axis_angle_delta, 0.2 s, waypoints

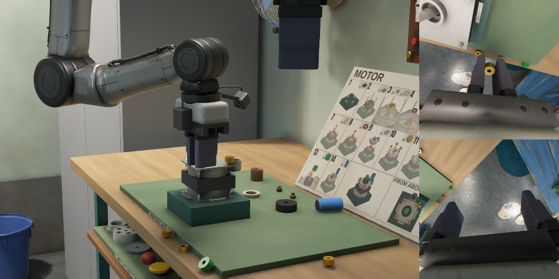R 420 -300 361, 0 0 -100, 0 -100 0, 94. L 270 106 142, 1 0 -100, 62 -79 1, 16. Base. Camera 400 -1014 418, -10 97 -21, 99 10 0

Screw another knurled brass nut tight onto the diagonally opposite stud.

right position: 0.0 0.0 0.0
left position: -0.7 1.7 1.7; rotation: 0.00 0.00 1.00 24.0; gripper: 0.9
